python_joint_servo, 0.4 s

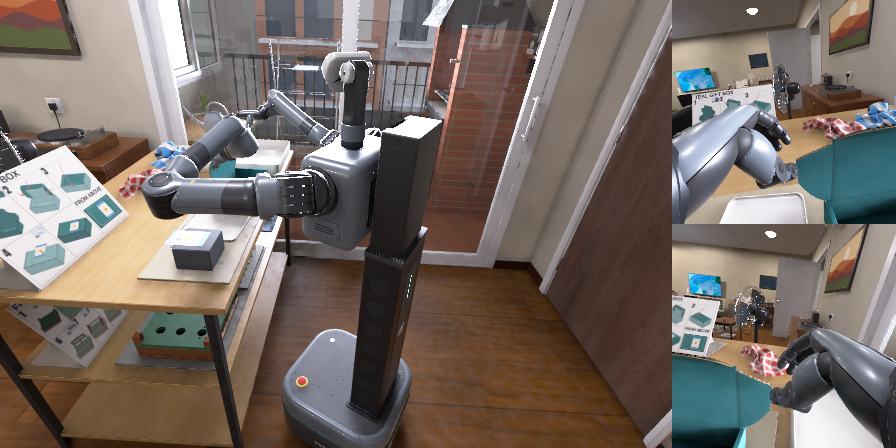R joints 56 43 -5 58 85 -69 -9, 764 -289 217, 11 62 -78, 91 25 33, 30, tips 17 24 123, 26 70 125, 6 70 124, -15 70 121. L joints 74 50 -55 115 -152 94 -66, 599 29 210, 55 -26 -79, -73 -60 -32, 30, tips 17 -24 123, 26 -70 125, 6 -70 124, -15 -70 121. Torso joints 578. Base. Camera -350 802 679, 41 -75 -52, -87 -50 4
right.servo_j([0.982, 0.748, -0.086, 1.011, 1.480, -1.203, -0.152])
right.gripper.move(0.030)
right.move_thumb(0.017, 0.024, 0.123)
right.move_index(0.026, 0.070, 0.125)
right.move_middle(0.006, 0.070, 0.124)
right.move_ring(-0.015, 0.070, 0.121)
left.servo_j([1.287, 0.879, -0.958, 2.015, -2.658, 1.649, -1.146])
left.gripper.move(0.030)
left.move_thumb(0.017, -0.024, 0.123)
left.move_index(0.026, -0.070, 0.125)
left.move_middle(0.006, -0.070, 0.124)
left.move_ring(-0.015, -0.070, 0.121)
torso.move(0.578)
base.move(0.000, 0.000, 0.000)

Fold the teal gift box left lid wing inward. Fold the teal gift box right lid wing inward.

right.servo_j([0.949, 0.741, -0.085, 1.045, 1.475, -1.186, -0.145])
right.gripper.move(0.021)
right.move_thumb(0.017, 0.028, 0.123)
right.move_index(0.026, 0.065, 0.125)
right.move_middle(0.006, 0.066, 0.124)
right.move_ring(-0.014, 0.064, 0.121)
left.servo_j([1.294, 0.863, -0.994, 2.006, -2.679, 1.643, -1.120])
left.gripper.move(0.019)
left.move_thumb(0.017, -0.029, 0.123)
left.move_index(0.025, -0.064, 0.125)
left.move_middle(0.006, -0.065, 0.124)
left.move_ring(-0.015, -0.065, 0.121)
torso.move(0.584)
